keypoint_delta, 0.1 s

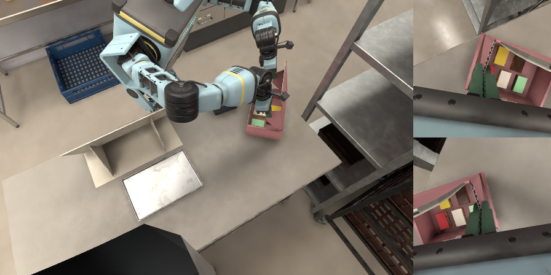R 238 837 558, 36 93 -9, -31 2 -95, 2. L 287 837 769, 36 93 -7, -14 -2 -99, 2. Base. Camera 1010, -2 88 47, 100 2 0

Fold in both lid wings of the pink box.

R472520508528486488530487497 L470521506533484497531485488 B500500500
